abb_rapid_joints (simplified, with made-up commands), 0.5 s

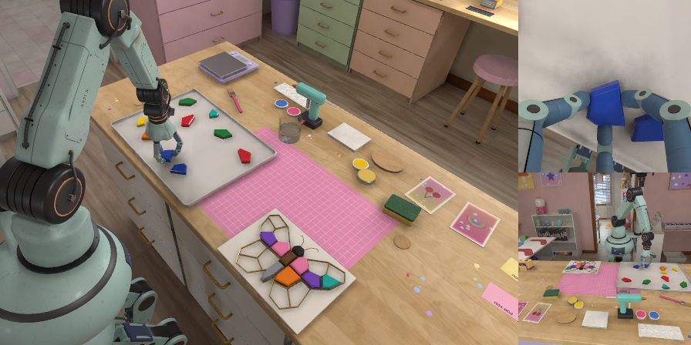R joints -33 36 114 -11 23 127, 349 250 29, 0 0 -100, 11 -99 0, 37, tips 0 -26 147, 24 14 147, -23 13 146. Torso joints 270. Base. Camera -37 -645 891, 47 52 -71, 75 -66 2
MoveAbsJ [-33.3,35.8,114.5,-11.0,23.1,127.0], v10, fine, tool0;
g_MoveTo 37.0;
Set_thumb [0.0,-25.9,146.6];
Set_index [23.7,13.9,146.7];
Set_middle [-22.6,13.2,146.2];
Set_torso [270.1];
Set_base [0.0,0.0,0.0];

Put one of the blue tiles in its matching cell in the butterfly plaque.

MoveAbsJ [-24.7,30.0,119.7,-4.8,22.9,103.8], v150, fine, tool0;
g_MoveTo 22.2;
Set_thumb [0.0,-19.8,144.9];
Set_index [16.3,9.3,144.0];
Set_middle [-16.8,9.8,143.9];
Set_base [0.0,-0.2,0.0];
